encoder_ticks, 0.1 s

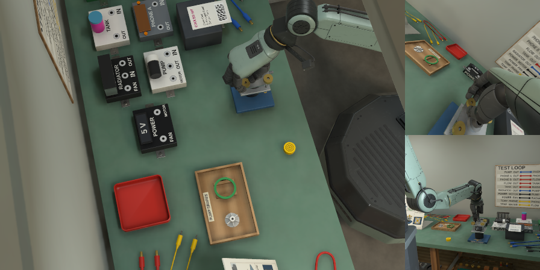R joints 43 14 83 18 -65 -30, 556 -341 134, 0 0 -100, 96 -27 0, 15, tips 15 40 148, 33 71 150, 9 76 150, -13 52 68. Torso joints 825. Base. Camera 1051 164 1591, -20 -29 -94, -83 56 1
2537,2211,2996,2252,1309,1702,15,15,40,148,33,71,150,9,76,150,-13,52,68,825,0,0,2048

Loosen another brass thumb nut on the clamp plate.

2537,2211,2996,2252,1308,1701,21,15,35,147,32,76,149,10,80,149,-13,52,69,825,0,0,2048
